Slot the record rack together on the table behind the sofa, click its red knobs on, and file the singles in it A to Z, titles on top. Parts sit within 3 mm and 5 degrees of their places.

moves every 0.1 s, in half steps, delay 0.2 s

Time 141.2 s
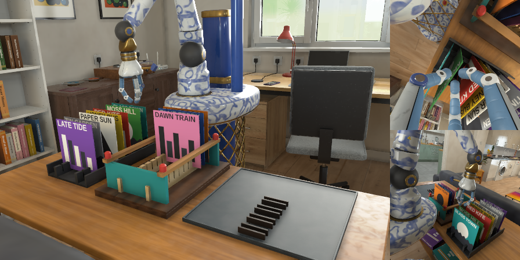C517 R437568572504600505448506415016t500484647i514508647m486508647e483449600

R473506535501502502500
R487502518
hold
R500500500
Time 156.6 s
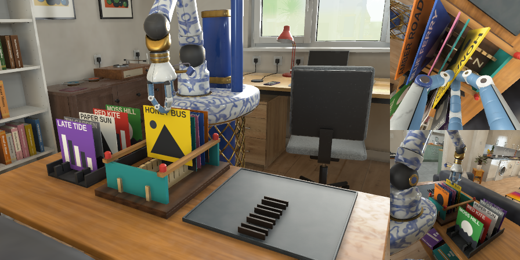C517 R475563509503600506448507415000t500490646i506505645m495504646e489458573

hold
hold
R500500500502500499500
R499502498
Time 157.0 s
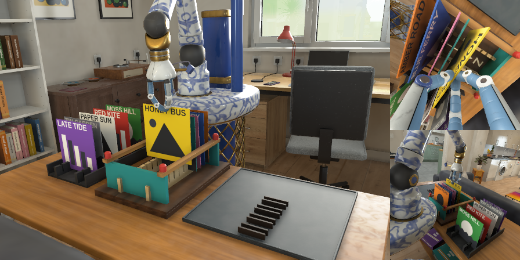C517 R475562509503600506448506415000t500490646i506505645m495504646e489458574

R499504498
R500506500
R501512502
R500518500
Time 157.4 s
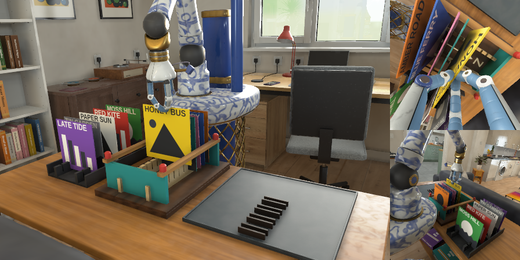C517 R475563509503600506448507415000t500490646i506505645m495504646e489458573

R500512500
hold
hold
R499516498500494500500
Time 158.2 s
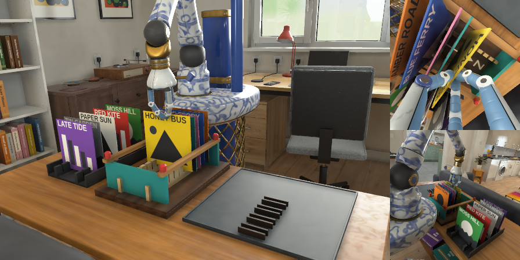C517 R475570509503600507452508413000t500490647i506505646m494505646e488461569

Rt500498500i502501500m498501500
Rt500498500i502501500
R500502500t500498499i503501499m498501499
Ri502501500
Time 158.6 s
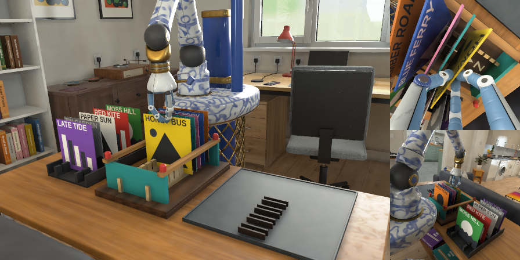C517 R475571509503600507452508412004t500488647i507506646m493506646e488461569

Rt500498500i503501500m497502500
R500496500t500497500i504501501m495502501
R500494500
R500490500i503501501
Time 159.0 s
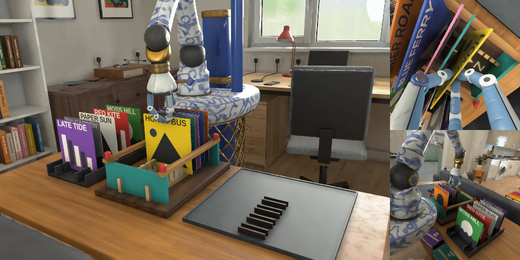C517 R475571509503600507452508412009t500486646i510507645m491507645e488461569

R500484500
R501466502m499500500
R497452504
R481458512
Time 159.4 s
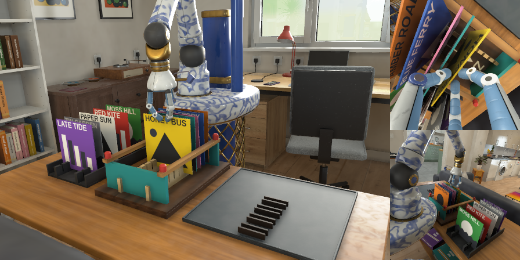C517 R475568509503600507453508412016t500484646i514508646m487508646e489459571

R462474522
R442488535
R425494542
R412504535t500503499i496498498m504497498
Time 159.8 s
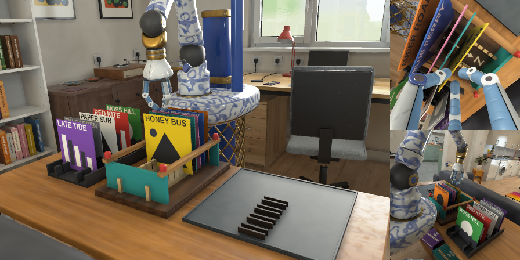C517 R469561512503600507453507412016t500484646i514508646m486508646e487457576

R404510519500502500500t500501500i499500500m500499500
R402514511t500503499i496498498m504498498
R402516511501502502500t500505498i493496497m507496497
R405514512499502503500t500499501i502500501m499501501
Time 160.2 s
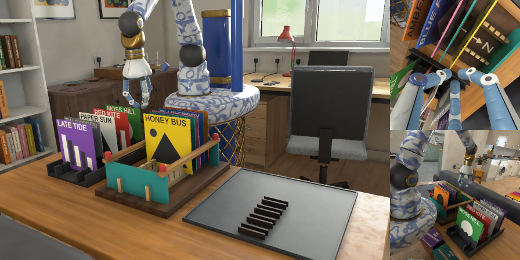C517 R452561518504600506452507413012t500485646i512507645m488507645e481457577

R405514512
R402514511498502501500
R402514511498504501500i502502501
R402514511
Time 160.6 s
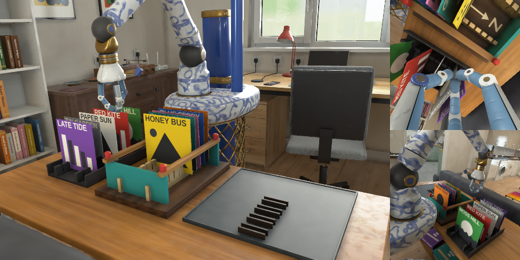C517 R431565521504600506451507413010t500486646i511506646m489506645e472462573

R405514512499502503500
R408514510499502503500
R417512510
R434510508498502501500
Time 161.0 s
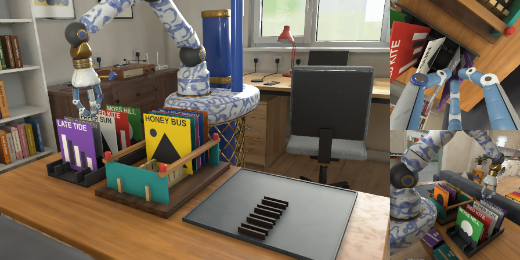C517 R407568523504600506449507414014t500484647i513508646m487507646e457472569

R453508505
R476504501
R494500501
hold
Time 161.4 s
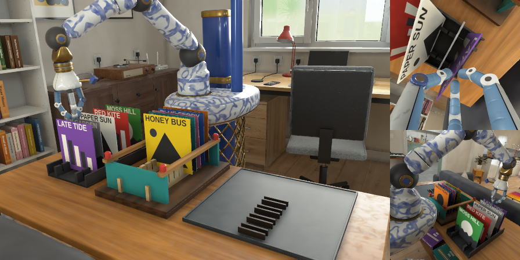C517 R394570524504600505448506415014t500484647i513508646m487507646e450477568

hold
R500516500501500502500
R500530500t500503500i498499500m502499500
R501528497t500505500i496497500m504498500
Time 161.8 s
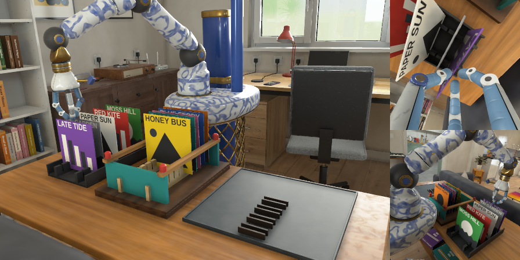C517 R393571524503600505448506415014t500484647i513508646m487507646e450478568

R502518499t500505500
Rt500505500i496497500m504498500
Rt500501500i496497500m504497500
Ri500499500m504497500
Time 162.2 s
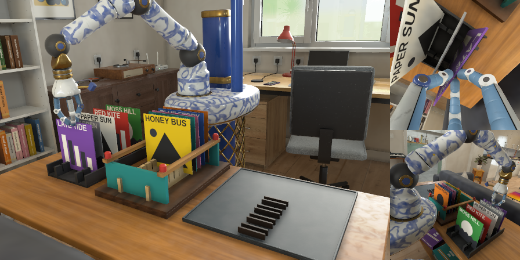C517 R394576524503600505448506415007t500489647i510506647m490506647e450479567

R498502501i500500499m505497499
Rt500505498i496498498m503498498
R500500500t500509496i491494495m507495495
R502496499t500513494i486492492m511492492
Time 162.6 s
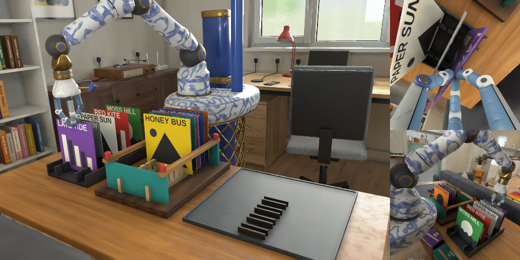C517 R393576524503600505448506415004t500488647i509505647m493505647e450479567

R504472498t500513493i486491491m513492491
R507444496
R519420490
R533412481
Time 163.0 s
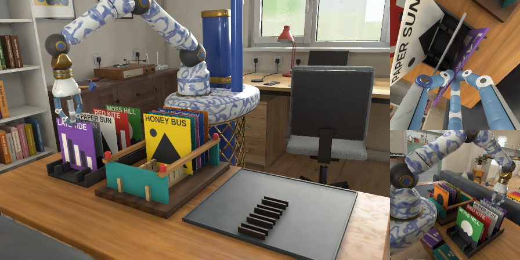C517 R394572524503600505448506415000t500490647i506505646m494505646e451477568

R549416469t500511494
R562428463
R571440456
R578452450
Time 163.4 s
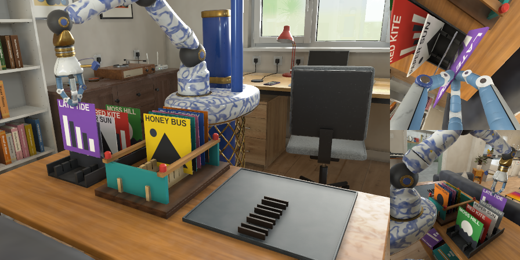C517 R402554519502600505448505415000t500491647i506505646m494505646e459470569

R583466447
R586476445
R588484449
R589490455
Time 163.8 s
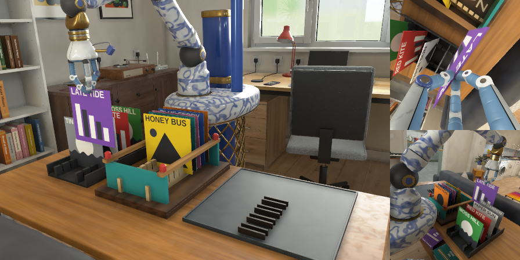C517 R420545508502600505448506415000t500491647i506505646m494505646e468467568

R595496475
R601500494e551474516
R603502511e552468527
R602504521
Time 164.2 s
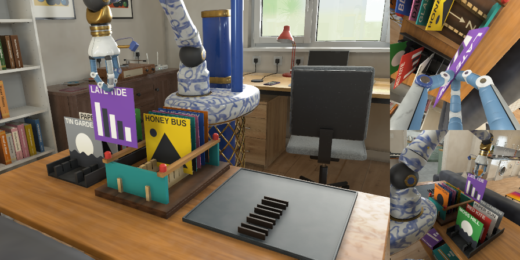C517 R440543500502600505448506415000t500491647i506505646m494505646e478463568

R596508519
R588512512
R571514501
R548510493
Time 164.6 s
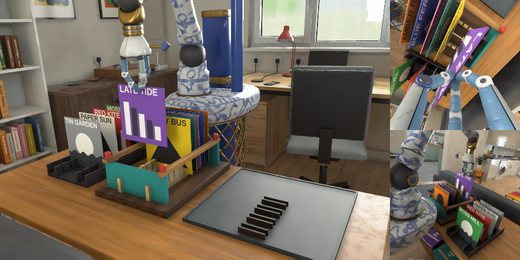C517 R462545504502600505448505415000t500491647i506505646m494505646e487457575

R524506494499500498500
hold
hold
hold
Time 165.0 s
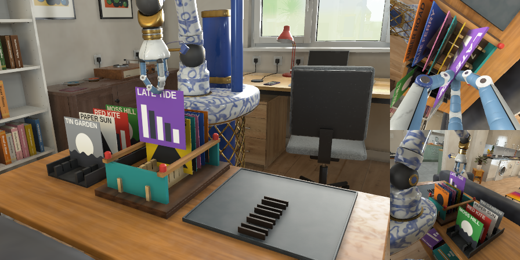C517 R471547504502600505448505415000t500491647i506505646m494505646e489457575

R499540498502502499500
R499576498
R499576498502500499500
R500556500
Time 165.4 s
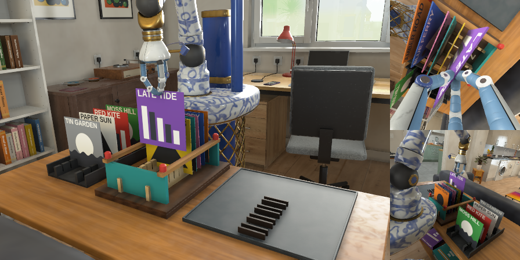C517 R471550504503600505447506415000t500491647i506505646m494505646e489458573

R501538502
R502526499
R500514500
hold
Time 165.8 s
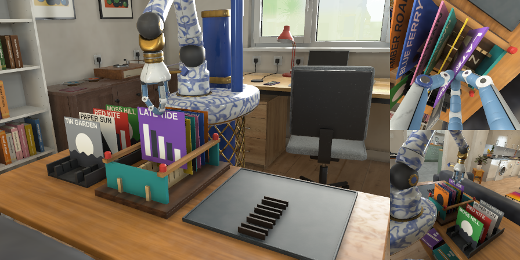C517 R471565503503600506447507415000t500491647i506505646m494505646e487462567

hold
hold
R502516499500496500500
R501532497500492500500t500509496i490494494m509493494
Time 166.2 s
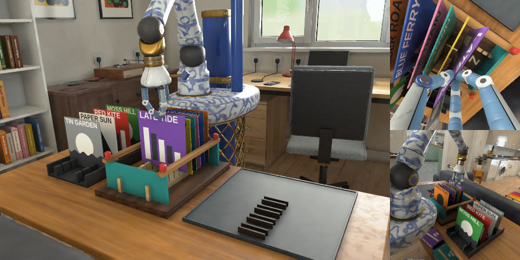C517 R471566503503600506447507415000t500491647i506505646m494505646e487462567

R499528498500492500500t500503499i497498498m503498498
R500514500t500499500i501500500m499500500
Rt500499500i501501500m499501500
Rt500498500i502501500m498501500
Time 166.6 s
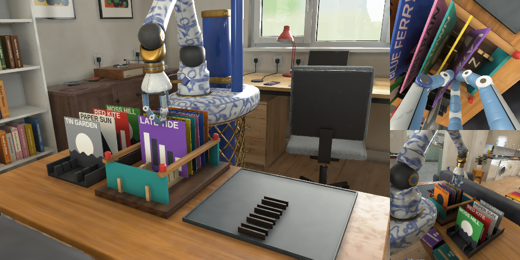C517 R471570503503600506451507413001t500490647i506505646m494505646e487463565

Rt500498500i502501500m498501500
Rt500497499i503501500m498501500
Ri503501500m498501500
Rm497501500
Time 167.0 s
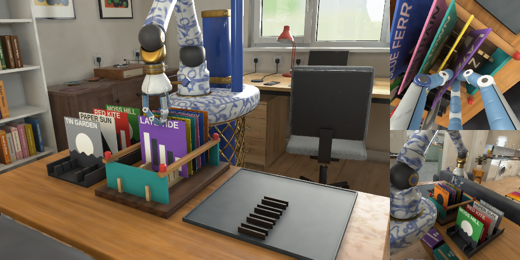C517 R471571503503600506451507413006t500488647i508506646m492506646e487464565

R500496500t500498500i504501500m495502500
R500494500
R500492500
R499484498
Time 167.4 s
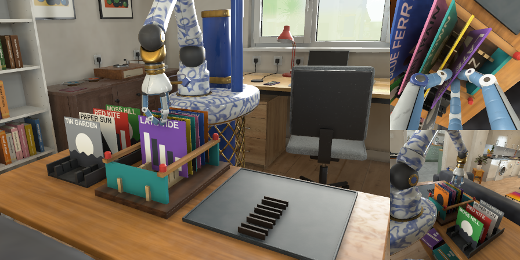C517 R471571503503600506451507413013t500485646i512507646m488508646e487463565

R499466498m499500500
R496452502
R482460514
R463474524
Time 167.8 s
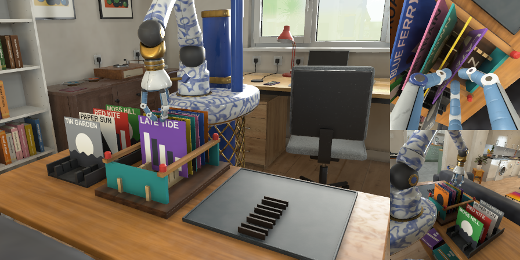C517 R471565503503600506451507413016t500484646i513508646m486508646e487461568

R440486536
R427494550i501500500
R434504569500502500500t500503498i496498498m504497498
R446510583t500501500i500500501m501499500
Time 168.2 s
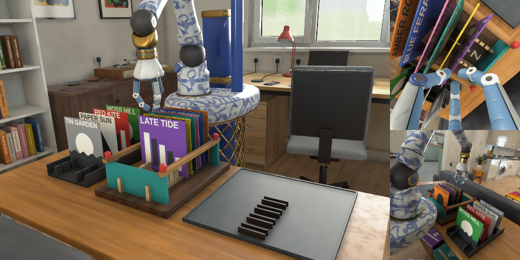C517 R461560509503600506451507413016t500484646i513508646m486508646e484459573

R453512590500502500500t500503499i497498499m503498499
R454514592t500505498i494497497m506497497
R455514591t500499501i501501501m499501501
R454512592501502502500
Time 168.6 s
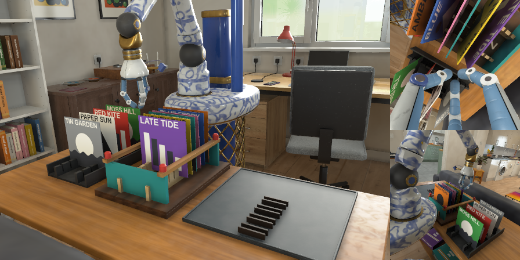C517 R449563527504600505450506414012t500486646i512507646m488507646e481454583

R453512590
R453514590502502499500i502501501
R453514590502502499500
R453514590
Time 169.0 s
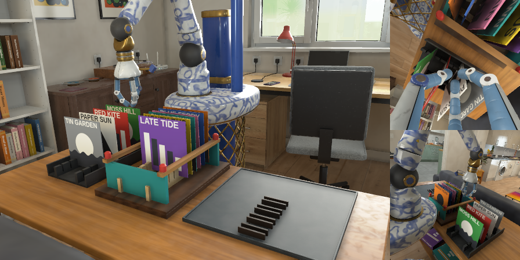C517 R440565545503600505449506414013t500485647i513508647m487507646e480452590

R455512587501502502500
R459512581
R468510564503502501500
R477506546
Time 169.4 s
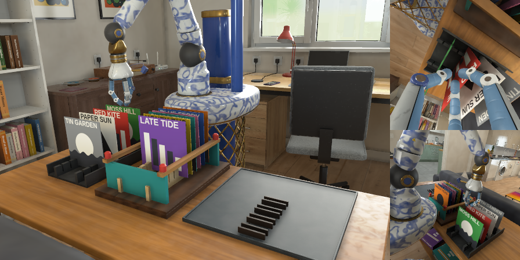C517 R429569567504600505448506415014t500485647i513508647m487508647e476451596

R487502523
R497500506
R500500500
hold
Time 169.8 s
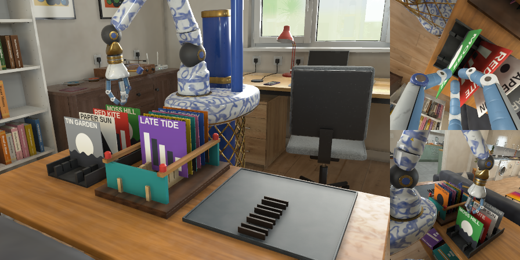C517 R425570575504600505448506415014t500485647i513508647m487508647e475451597

R500502500
R500516500498500501500
R500530500t500503500i497498500m502498500
R498530501t500505500i495497500m504497500
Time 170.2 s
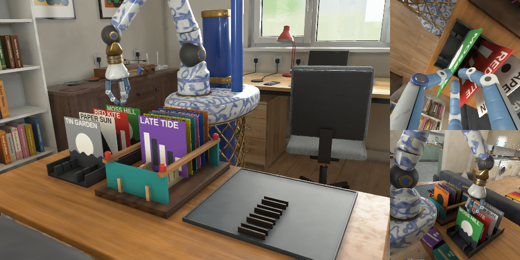C517 R425572575503600505447506415014t500485647i513508647m487508647e474451597

R498520501t500506500
R500510500t500505500i495497500m505498500
Rt500500499i499499500m505497500
hold
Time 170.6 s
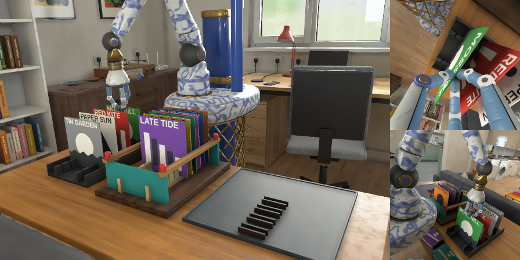C517 R424576575503600505448506415006t500489647i509506647m490506647e471453594

Rt500502499i498498499
Rt500508498i493495496m505496496
Rt500512496i488493493m510494493
R500494500t500514494i485491491m513491490
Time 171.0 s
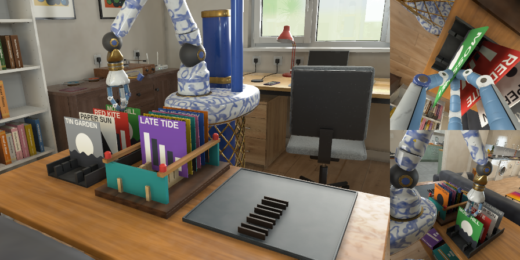C517 R424576575503600505448506415003t500489647i508505647m493505647e471453594

R502470499t500512493
R504440498i487491491
R507414496m512492491
R510398493t500512494
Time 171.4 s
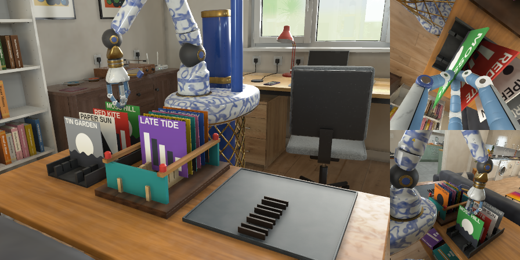C517 R425572575503600505447506415000t500491647i506505646m494505646e473452596

R514396488
R518396479
R520400465
R518408448
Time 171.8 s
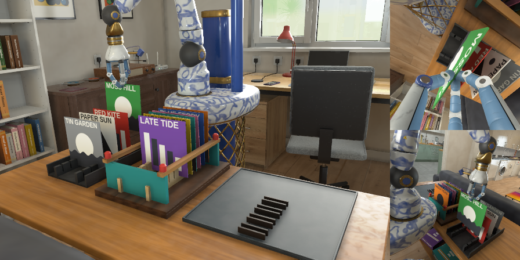C517 R428547572503600505447505415000t500491647i506505646m494505646e487447609

R516418433
R517428421
R519438411499500498500
R520446406
